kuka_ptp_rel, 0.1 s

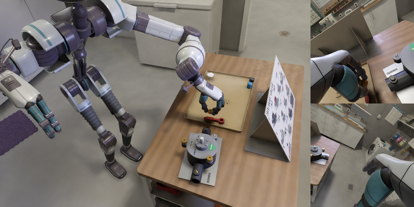R joints 103 94 -42 126 -88 88 -146, 496 -455 1293, 0 0 -100, 100 0 0, 119, tips 21 -14 152, 30 130 154, 6 130 155. L joints 77 42 -58 114 29 -99 80, 725 171 918, 0 -2 -100, -90 -44 1, 16, tips 21 -38 153, 34 -74 154, 9 -74 154. Torso joints 464. Base. Camera 1124 -569 1795, -52 49 -69, 76 64 -12

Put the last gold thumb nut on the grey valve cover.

R: PTP_REL {A1 0.02, A2 0.02, A3 0.02, A4 0.05, A5 0.02, A6 0.02, A7 0.03}
L: PTP_REL {A1 1.21, A2 -3.64, A3 -0.10, A4 -3.25, A5 -1.17, A6 -4.00, A7 3.70}
L: GRIP(1.7)
